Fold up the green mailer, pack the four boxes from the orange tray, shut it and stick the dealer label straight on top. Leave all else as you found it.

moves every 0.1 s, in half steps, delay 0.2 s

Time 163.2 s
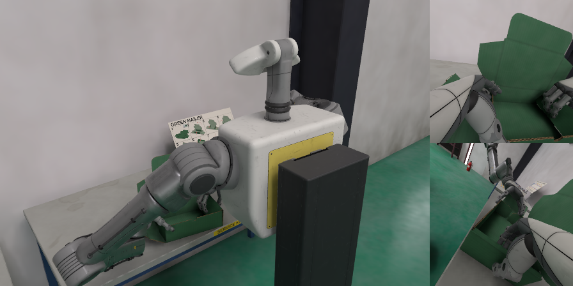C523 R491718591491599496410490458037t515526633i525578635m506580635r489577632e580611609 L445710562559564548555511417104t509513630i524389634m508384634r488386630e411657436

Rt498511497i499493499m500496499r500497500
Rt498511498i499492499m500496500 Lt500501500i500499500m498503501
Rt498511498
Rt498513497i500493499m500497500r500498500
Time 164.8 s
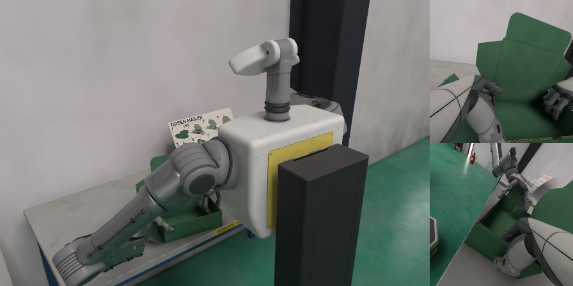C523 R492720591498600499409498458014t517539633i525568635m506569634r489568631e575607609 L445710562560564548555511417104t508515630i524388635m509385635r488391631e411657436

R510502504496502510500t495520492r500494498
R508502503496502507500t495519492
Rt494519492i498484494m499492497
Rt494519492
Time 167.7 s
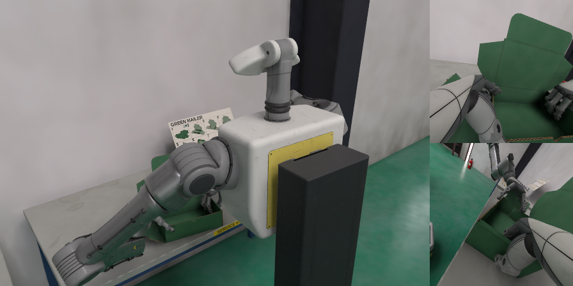C523 R493720592492600496410491458008t517542631i525566634m507566634r489566631e581611609 L445710562560564548555511417104t508517629i524387634m508383633r488386629e410656436

Rt490520492 L504444493505518510500i501491494m500495497e463446510
Rt490520492 L503450495507530519500i500497497e472458511
Rt490520492 L505460496509542527500
Rt490520492 L505466496511546528500
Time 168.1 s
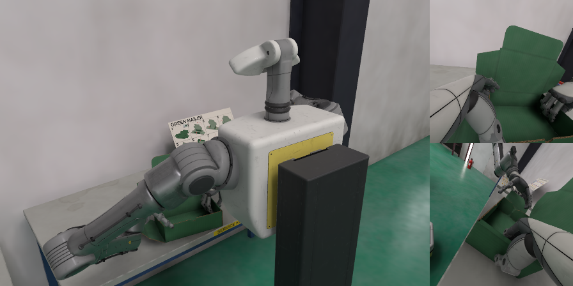C523 R493720592492600496410491458008t517542631i525566634m507566634r489566631e581611609 L446702561560566546550514415104t507523627i525374627m506374627r489374623e405648437

Rt490520492 L505474496511546528500
Rt490520492 L504480498511544528500
Rt490520492 L503488499509536523500
Rt490520492 L501494498
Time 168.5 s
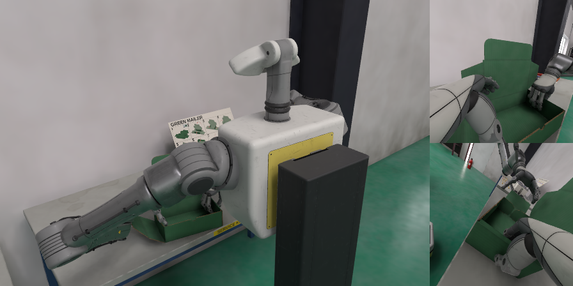C523 R493720592492600496410491458008t517542632i525565634m507566634r489566631e581611609 L446696559558575533519527405104t507523626i525374626m507374627r489373623e401643439

Rt490520492i498486495
R501500498502500501500t490520492
Rt490520492
Rt490520492
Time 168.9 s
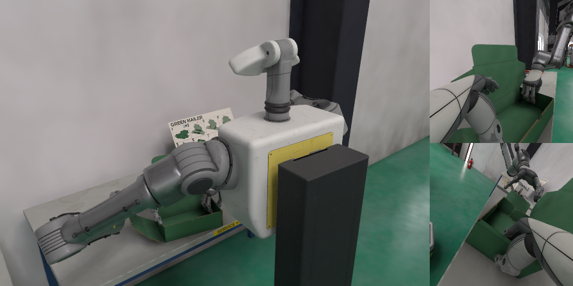C523 R493720592492600496410491458008t517542632i525565634m507566634r489566631e581611609 L446695559555579527501532405104t507523626i525374626m507374627r489373623e400641441

Rt490521491
Rt490520491
Rt490520491 Lt502487506i501495498m500497500
Rt490520492 Lt506454511i502488494m500491499r498494498
Rt490520492 Lt513416504i503480487m499474492r496486494
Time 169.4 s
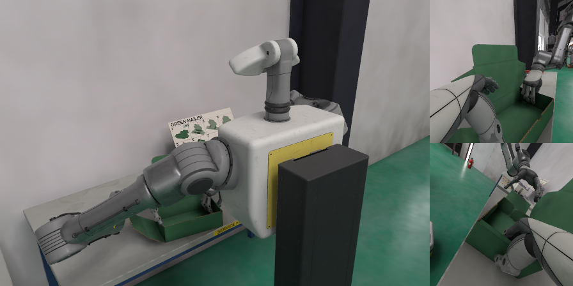C523 R493720592492600497410491458008t517542631i525565635m507566634r489565631e581611609 L446695559555579527501531405104t507523627i525374626m507374627r489373623e400642441

Rt490520492 Lt519395478i503477482m498467486r494476487
Rt490520492 Lt517416467i502484486m498472484r494477485
Rt490521491 Lt510452471
Rt490521491 Li500498497m500498498r498497497
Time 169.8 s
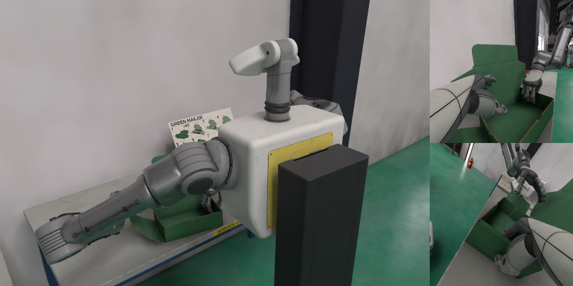C523 R493720592492600497410491458008t517542632i525565635m507566634r489565631e581611609 L446695559555579527501531405067t522430627i528350611m505343617r484354614e400642441

Rt490521491m499491495 Lt501498497i496510510m500509508r499502502
Rt490520491 Lt498511498i490541528m499548525r500524516
Rt490520491 Lt496529493i490577531m500598507r504578517
Rt490520492 Lt494545485i495589517m502603466r508605479
